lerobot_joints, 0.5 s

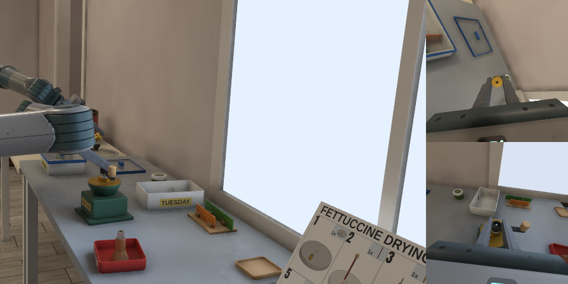R joints 98 11 -92 122 -138 100 102, 619 60 161, 82 9 -57, 11 -99 0, 26. L joints 126 66 -120 131 -129 76 156, 632 397 186, 75 21 -62, 66 -19 73, 29. Torso joints 558. Base. Camera 437 -1352 514, 34 92 -18, 94 -33 7
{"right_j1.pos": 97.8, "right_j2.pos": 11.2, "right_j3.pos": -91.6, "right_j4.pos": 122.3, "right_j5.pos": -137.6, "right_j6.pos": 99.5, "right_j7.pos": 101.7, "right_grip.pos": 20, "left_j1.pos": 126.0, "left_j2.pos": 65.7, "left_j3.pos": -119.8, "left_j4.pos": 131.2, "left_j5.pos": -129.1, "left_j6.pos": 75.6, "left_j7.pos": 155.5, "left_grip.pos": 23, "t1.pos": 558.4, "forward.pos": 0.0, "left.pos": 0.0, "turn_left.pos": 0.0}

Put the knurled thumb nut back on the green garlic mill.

{"right_j1.pos": 96.7, "right_j2.pos": 11.1, "right_j3.pos": -92.7, "right_j4.pos": 122.4, "right_j5.pos": -139.2, "right_j6.pos": 99.4, "right_j7.pos": 102.2, "right_grip.pos": 0, "left_j1.pos": 126.0, "left_j2.pos": 65.7, "left_j3.pos": -119.8, "left_j4.pos": 131.2, "left_j5.pos": -129.2, "left_j6.pos": 75.6, "left_j7.pos": 155.5, "left_grip.pos": 0, "t1.pos": 558.4, "forward.pos": 0.1, "left.pos": 0.0, "turn_left.pos": 0.0}
